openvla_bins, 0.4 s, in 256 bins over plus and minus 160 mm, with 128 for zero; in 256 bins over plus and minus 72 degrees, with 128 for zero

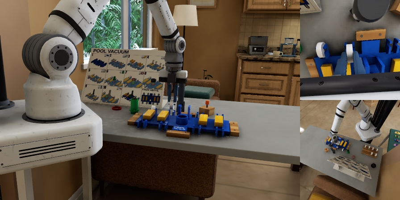R 94 -4 1124, -2 97 25, 97 8 -24, 13. Base. Camera 1169, 2 -97 -24

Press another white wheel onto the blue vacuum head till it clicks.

128 134 130 128 128 128 0 128 128 128
